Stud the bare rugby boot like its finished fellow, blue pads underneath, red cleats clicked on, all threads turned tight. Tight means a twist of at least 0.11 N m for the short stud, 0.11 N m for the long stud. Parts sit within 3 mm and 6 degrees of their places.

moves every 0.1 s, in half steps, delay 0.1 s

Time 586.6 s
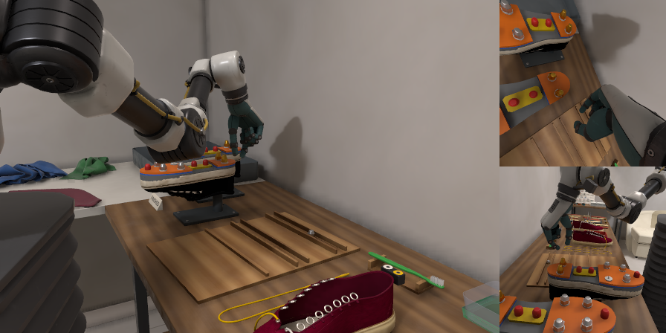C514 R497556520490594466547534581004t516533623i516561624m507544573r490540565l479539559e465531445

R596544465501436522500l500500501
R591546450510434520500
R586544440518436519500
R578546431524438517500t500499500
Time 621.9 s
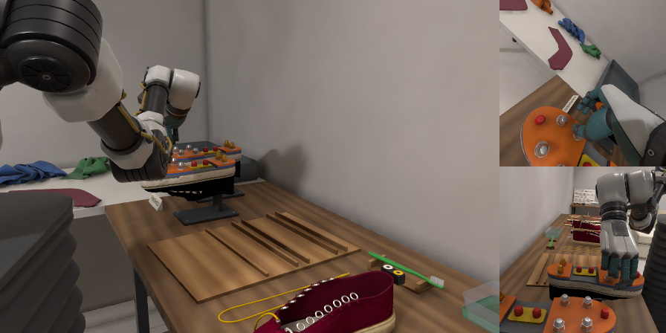C514 R442560535500600500440500580025t518526625i524566625m507565625r490541566l478539559e448537444

R531496507
R530498487
R525500473t498499501
R507500464t499498501
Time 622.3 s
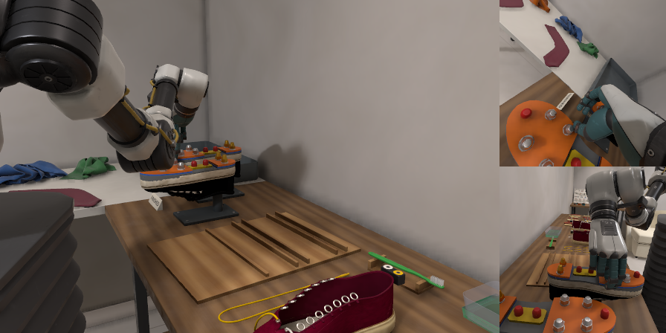C514 R447559537500600500440500580020t516530623i524566625m507565625r490541566l478539559e451536445

R490500462t500494502
R472500471t502494502
R461500486t504495501
R460498505t505498500
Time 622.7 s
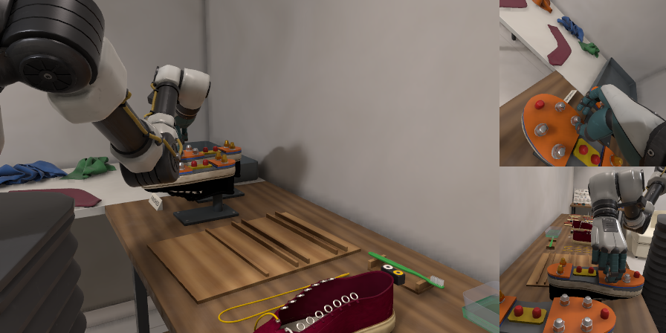C514 R446559530500600500440500580025t512525625i524566625m507565625r490541566l478539559e451542440

R469496521t504502500
R489494530t502503500
R505494532t500503499
R522496521t498502499
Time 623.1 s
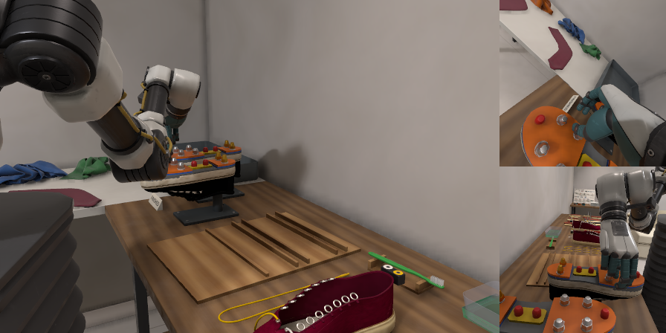C514 R442560535500600500440500580024t518526625i524566625m507565625r490541566l478539559e448537444

R531496507
R530498487
R522500474
R507500464t500498501
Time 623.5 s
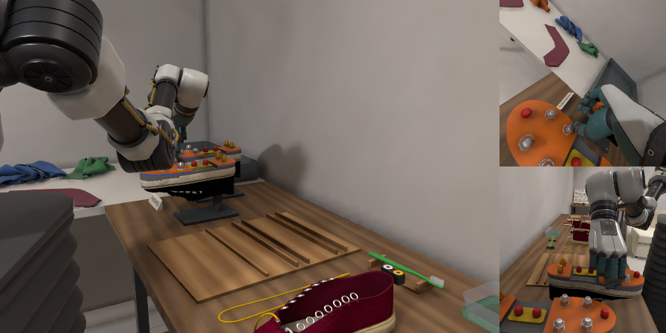C514 R448559536500600500440500580020t514531623i524566625m507565625r490541566l478539559e452537444

R492500463
R474500471t502495501
R461500486t504496501
R460498505t504499500
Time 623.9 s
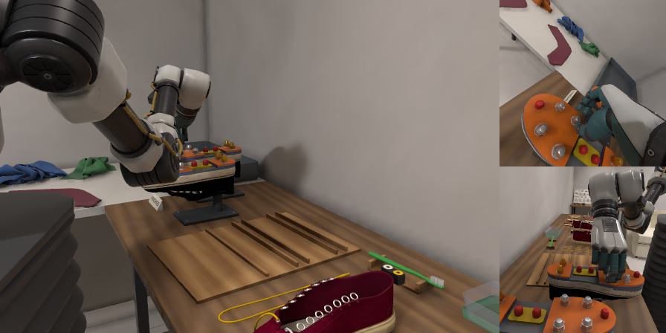C514 R446559530500600500440500580025t512525624i524566625m507565625r490541566l478539559e451542440

R469496521t504503500
R489494530t502503500
R505494532t500503500
R522496521t499502500
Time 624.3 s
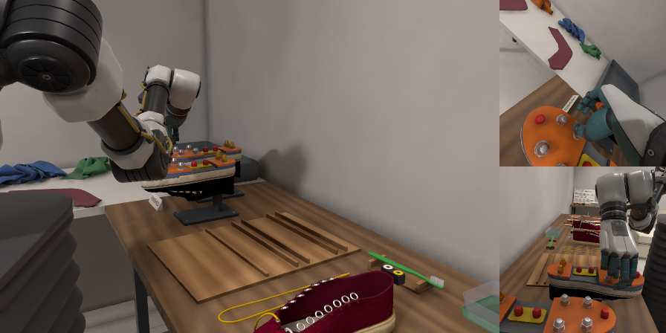C514 R442560534500600500440500580024t517527625i524566625m507565625r490541566l478539559e448539443

R530496506
R530496487t498500499
R522498474t497498500
R507500464t498496500
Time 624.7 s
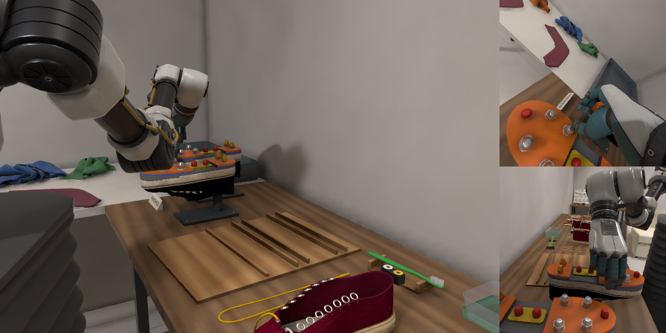C514 R447559537500600500440500580019t516531624i524566625m507565625r490541566l478539559e451536445

R495500462
R494502470t502494501
R500500481t504496501
R503498491t502499501
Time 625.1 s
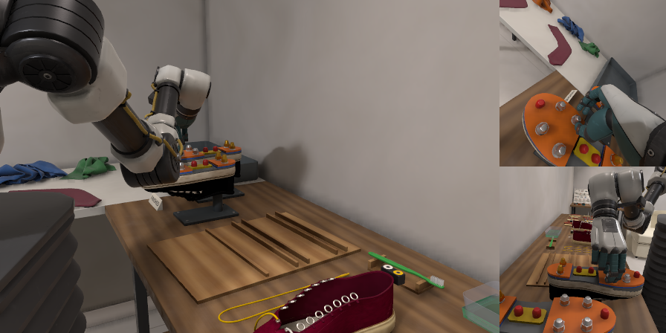C514 R448560530500600500440500580023t513528624i524566625m507565625r490541566l478539559e453542440

Rt501501500
Rt500502500
Rt500502500
hold
Rt500503499i500499500m500499500
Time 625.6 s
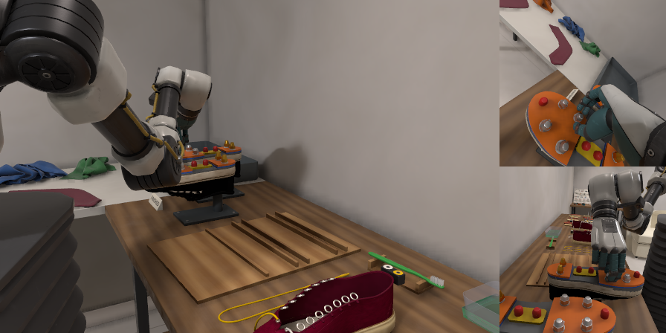C514 R449560529500600500440500580023t515528624i524566625m507565625r490541566l478539559e454542440

Rt501510497i499495499m500495499r500500498l501500499
R498498499501482498500t500504499i500498500m500499500r500499500l501500500
R497500501501450498500t500509498i500496499m500497499r500500498l500501498
R496500501500444500500t499496502i501502501m500502501r500500501l500500501
R496500499499466502500t499495502
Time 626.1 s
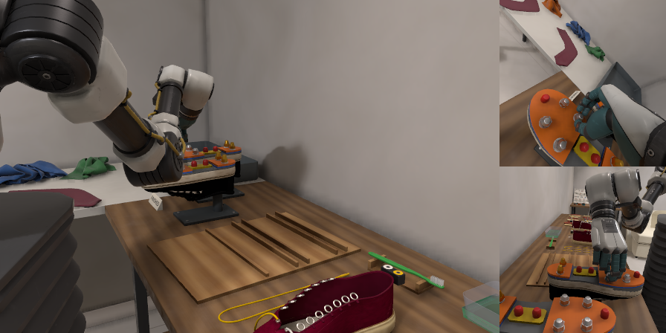C514 R449560530501600500429500570015t516533623i523563625m507563624r490540565l479539559e455539442

R496498499
hold
Rt500500499
Rt500508499i500494500m500495500
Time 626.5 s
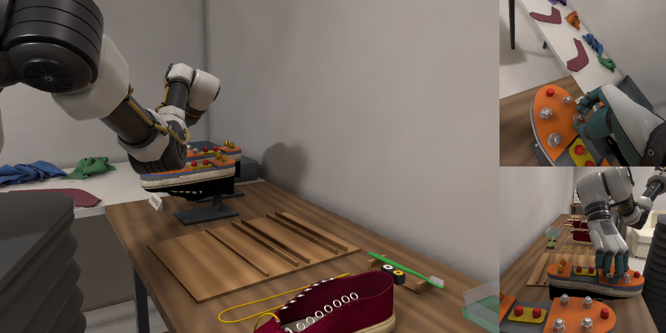C514 R449561530500600500419500559021t515528625i524564626m507564625r490540566l479539560e456536444

hold
Rt500505500i500493500m500495500
Rt500499500i500493500m500495500
Rt500509497i499495498m500496498l500500499
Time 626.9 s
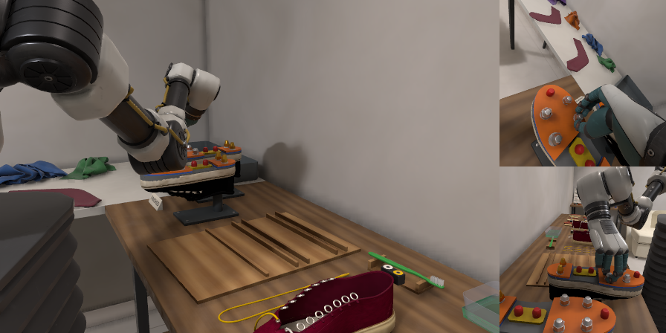C514 R449560530500600500419500559013t515532625i525559626m507560626r490540566l479539560e456536444

Rt502518494i498492496m499493496r500500497l500500497
R499498497500506500500t503526490i497491495m499491494l501500497
R499498497501542498500m499491496r500500497
R498496499501582498500r500500497l501501497
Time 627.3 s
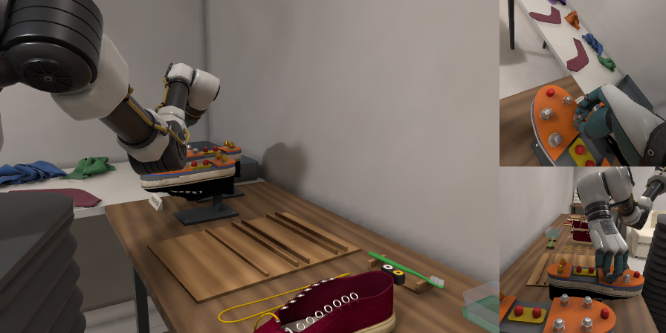C514 R449561530500600499422500562009t515534624i524557625m506558624r490540563l479539557e455538442

R496496499502604501500t502523492i498489496
R498498499502608501500m500490496r500500497
R498498499500608500500i498490496r500500497l500500498
R498496499500610500500
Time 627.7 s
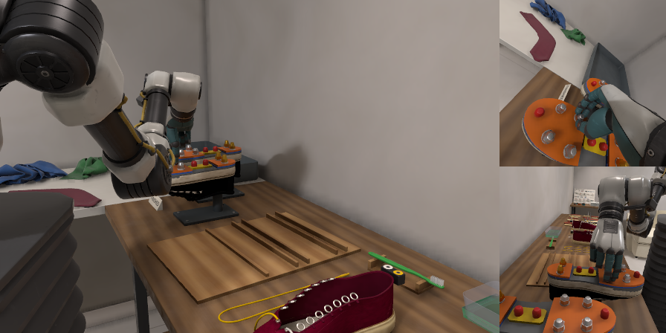C514 R449561529499600500470500595008t512534624i525556625m506559625r490540560l479540555e448547436

R501498498501610498500t508522492m499489495r500501497l500500498
R501498498499612497500t512522492i497492497m499488494l500501498
R499496497499610497500
R499496497499610497500
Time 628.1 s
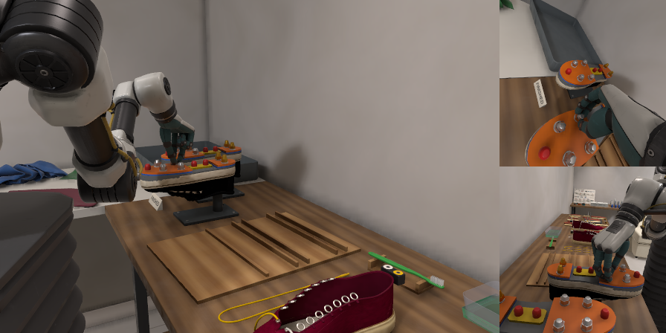C514 R449561529499600500553501585007t508536623i525556625m506558625r491541557l479540552e430545437

R497496497501610498500t515521492i497490496r499501499l500501499
R496496499500608500500
R496494499500590500500
R496494499500572500500t518521492r500501500
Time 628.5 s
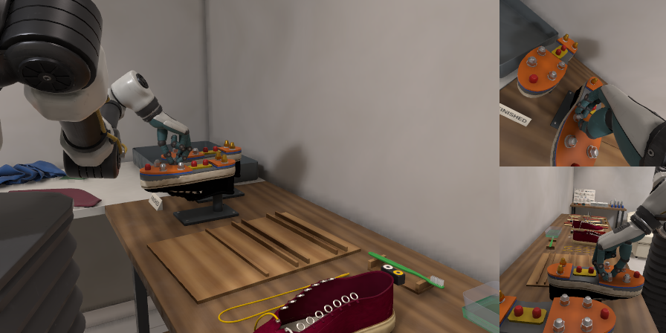C514 R449561529499600500596501528005t507537623i525557625m506557625r490542556l478542551e426532445

R496496499500562500500
R496496499500552500500t511519493i497490496m499491496
R496494499500532500500
Rt511518494i497487496m500493498
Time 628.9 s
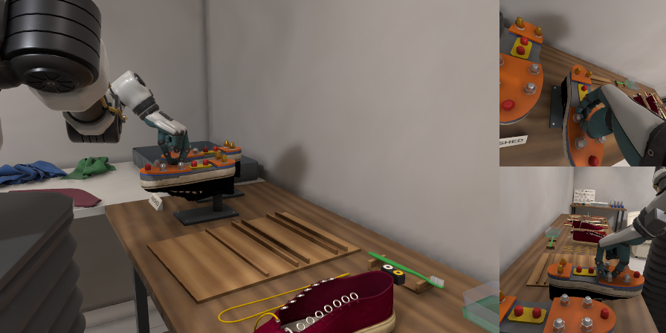C514 R449561529500600500599500489001t506539622i524558625m506554623r490543556l478542551e426518452

R497494501500504500500
hold
hold
Rm499494496
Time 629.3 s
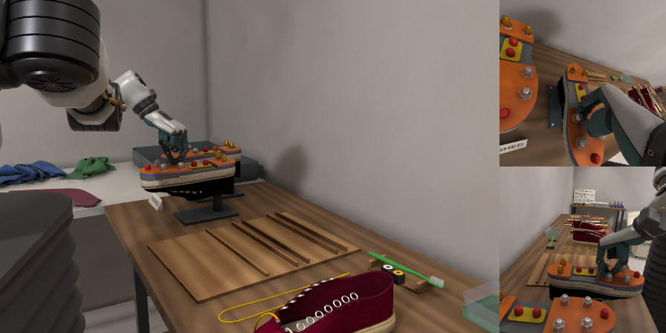C514 R449560529500600500599500486000t507549619i524556626m507553624r490543556l478542551e426517452

Rt510505499i498491496m499496497r500500501l500500501
Rt509494503i499499498m500503499r500499502l501498503
R495498502t508483505i500506499m500509501r500499505l501498505
Rt508480506i500507500m500511502r500498508l501498507
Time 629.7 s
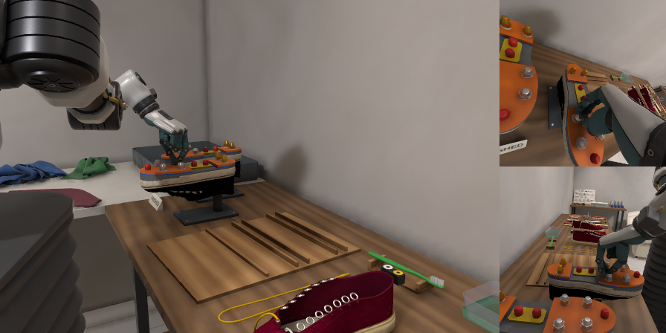C514 R449560529500600500599500485000t507549619i524558625m506555624r490542558l479540552e426517452

Rt510477506i500508501
Rt512478505i500504500r500499505
Rt512485503i500501500l500500502
Rt502498500
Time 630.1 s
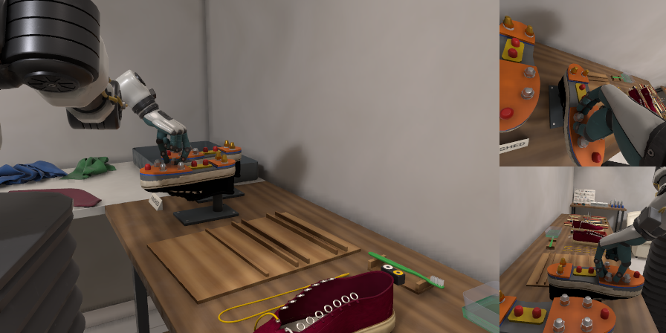C514 R448561530500600500599500486027t518523625i524565625m506564625r490540566l479539559e425516452

Rt497505499
R498492493t496507499
R497494497500482500500
R496496499500460500500
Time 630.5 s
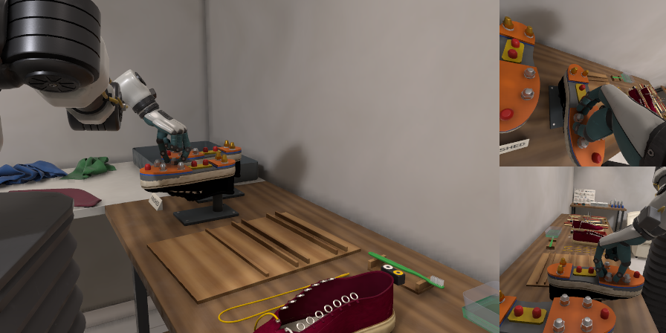C514 R449560530500600500599500490021t515528624i524565625m506564625r490540566l479539560e425519451

R497498497500446500500
R499496496501442498500
R499498496500428500500
R499498497500406500500
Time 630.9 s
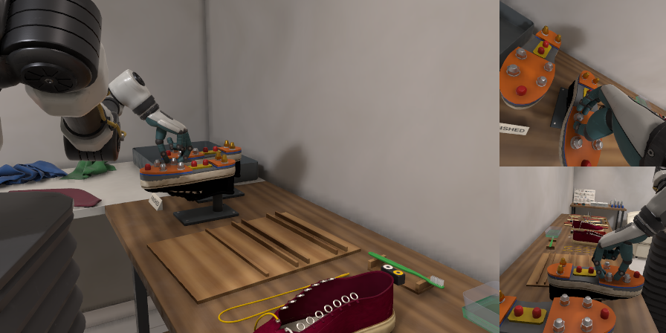C514 R449560529500600500597500525021t515529624i524565625m506564625r490540566l479539560e425530446

R501498498500390500500
R501496498503384499500
R499496497503382499500
R498496499502382501500
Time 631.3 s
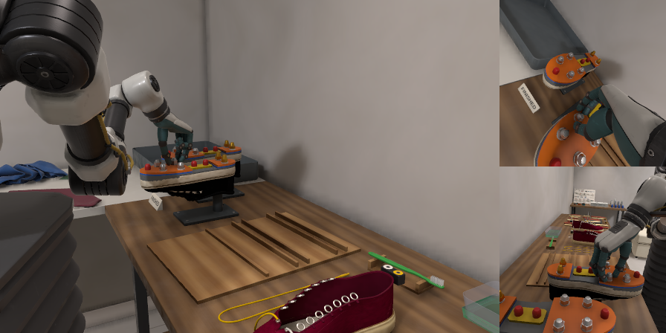C514 R449561529500600500544500590021t515529624i524565625m506565625r490540566l479539560e433547436

R498496499500410500500
R498494499500454500500
hold
hold
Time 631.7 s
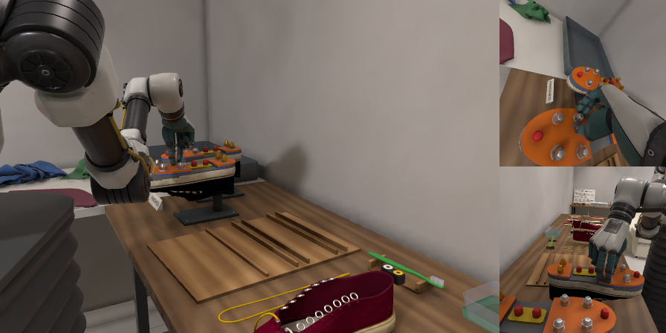C514 R449561530500600500505500600021t515529624i524565625m506565625r490540566l479539560e440548435

R497496497
Rt500504500i500495500m500495500
hold
Rt500504500i500495500m500495500
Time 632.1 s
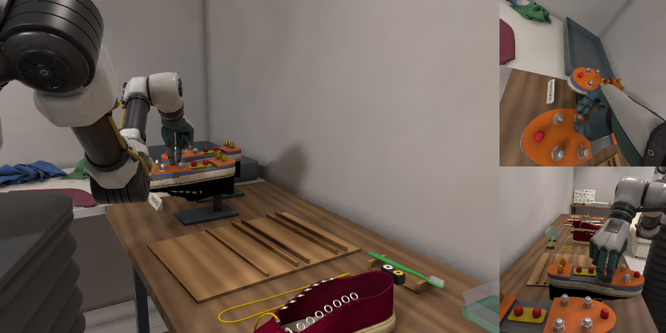C514 R449561530500600500505500600015t515531624i524561625m506561626r490540566l479539560e441548435

Rt500501500i500499500m500499500
Rt501519494i498492497m500492496r500500498l500500498
Rt503530487i497486494m499486492r500500497
R499498497502510501500t503530486m499486492l501500497
R499498497500550500500t503529487i498487495m499485493r500500497l501501497
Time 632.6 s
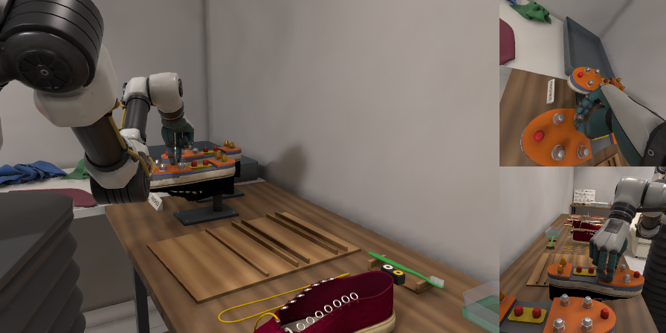C514 R448561529500600500506500600009t516534624i523558624m506559625r490540564l479539558e440549435

R501498498500592500500t503532485i498486494m499483492r500500497
R500496500498614499500t505534483i498484493m499480490r500500497l501500498
R501496498499618497500i497486494r500500497l500500498
R503496499499618497500t510530486i497489495m501482491l500500498
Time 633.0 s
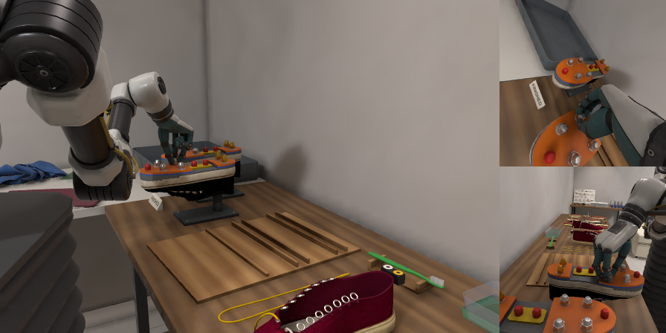C514 R448561529499600500563501578006t509537623i525554624m504560625r490540561l479540555e429543438

R503496497501612498500t513525490i497493498m502485493r500501497l500500498
R505496493500592500500t517521492i498496499m502486493l500501498
R503496491500572500500t520518494i499500500m501486494
R505496491497564501500t522512496i499503500m500487494r499501498
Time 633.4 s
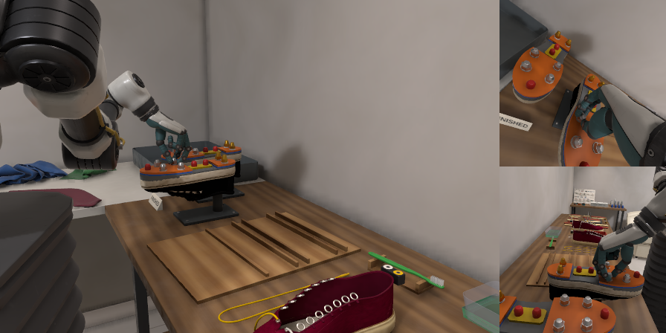C514 R448561531500600501598500520002t502540621i523550623m506563626r490541558l479540552e425529447

R506498489497558501500t519507499i500505501m499488495l500501499
R504504489497540501500t510505499i500505502
Rt501504499i500502501m499486493r500502500
Rt498502500i500502501m500491496r500501501l500500501
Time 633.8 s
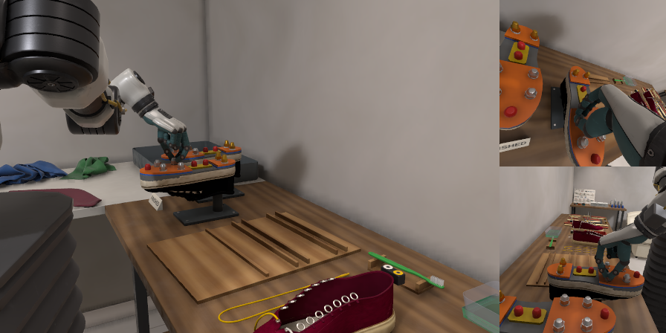C514 R449560530501600501599500488002t521539622i523554623m506560625r490541556l478541551e425518452

Rt497503499i500502501m500491496r500500502l501499502
Rt496504499r500499503l501499503
Rt498502500i500501501m500495498r500500501l500500501
Rt500501500i500500499m500499500r500501499l500501499
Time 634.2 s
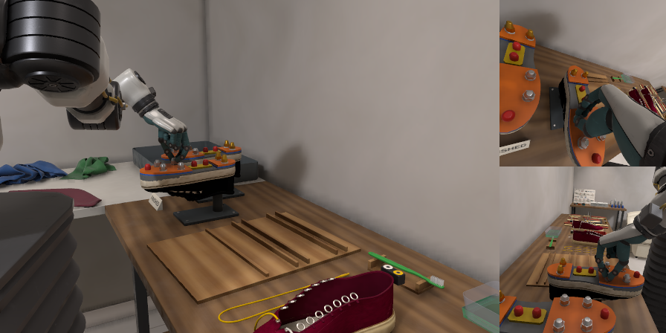C514 R449560530501600501599500486003t520538623i523553623m506559625r490542559l479541554e425516452

Rt500498500i500502500m500502500r500500498
Rt500496500i500504500m500504500r500500498
Rr500500499l500500499
hold
Ri500504501
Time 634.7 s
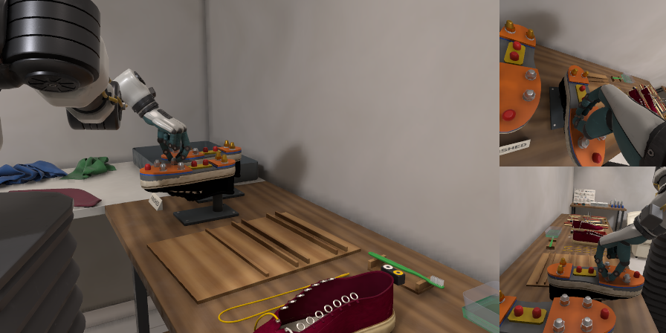C514 R449560530501600501599500486010t521535623i523555622m507563625r490542557l478541552e425516452

hold
R498504493
R498502493i500505502
R498502493497490501500
R498502493497468501500
R498502495499450502500i501503501
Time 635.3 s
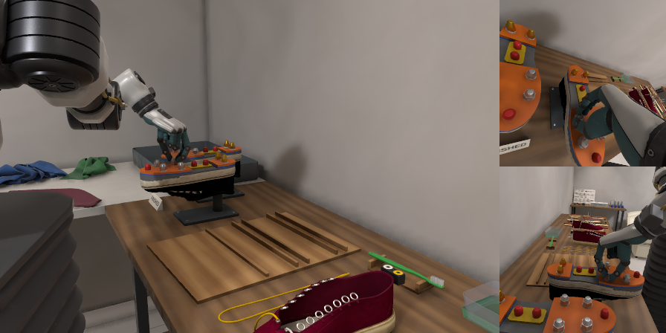C514 R449560530501600500599499488011t521534623i523558624m507563625r490542557l478541552e425517452

R498500495500442500500
R498500495500432500500i500499500
R499500496500412500500i500497499
R501500498500396500500
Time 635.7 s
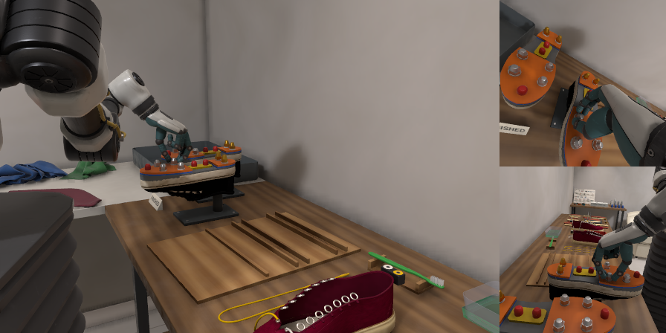C514 R448560530500600500597500526013t522534623i524561625m507563625r490542557l478541552e425533445

R501498498500388500500i500497499
R499498497500384500500t499501499i499497499
R499496497502380501500
R499496497502380501500
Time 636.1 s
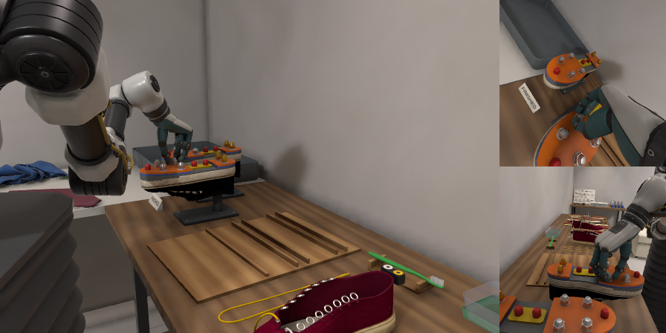C514 R449561530500600499552501585013t523534623i524559624m507563625r490542557l478541552e432546436

R499496497502380501500t497502500i499497499
R499496497502394501500
R499494497502436501500t498503500i500497499
R499494497499478502500i500496499
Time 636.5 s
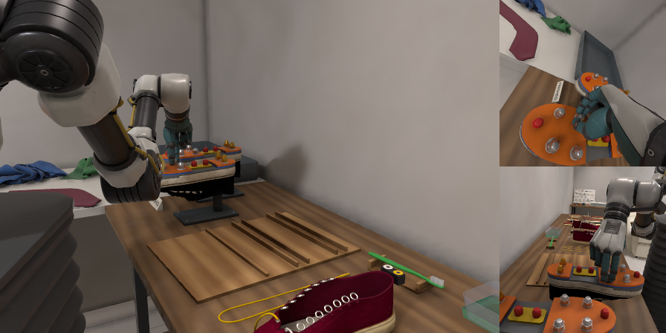C514 R449561530501600501468499595013t522534623i523559624m507563625r490542557l478541552e449547436

hold
Ri499496498
R500496500500500500500t492498500i500501500m500498500r500499505l501498504
Rt493497501i500503501m500496500r500498509l501498508
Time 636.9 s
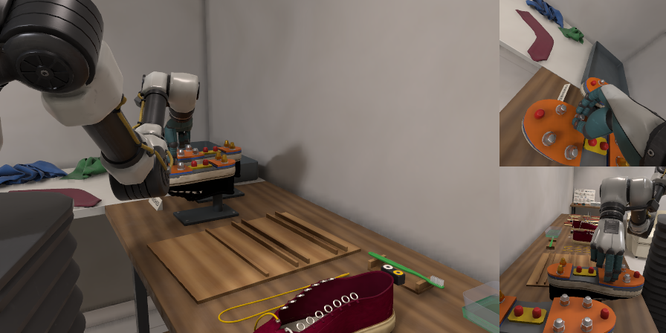C514 R448561529500600500464500593012t521534623i523558624m507563625r490542557l478541552e449547437

Rt494497501i500505502
Rt497502500i500503501m500499500
Rt502523492i499491497m499491496r500500499l500500499
R497496497t504534486i498483494m499486493r500500497l500500497
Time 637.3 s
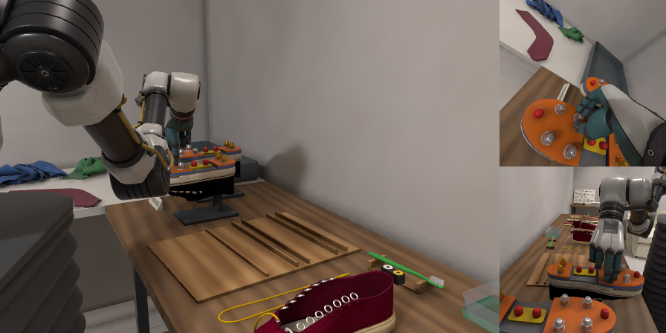C514 R449561530500600500464500593015t515531624i523562625m507560625r490540566l479539559e449546437

Rt504537482i497483493m499485492l501500497
Rt506538479i497482492m499483490r500500497l501501498
Rt506540477i497480491m499481489r500500497l501501498
R494496498500532500500t507542475i497478490m498479488l500500498
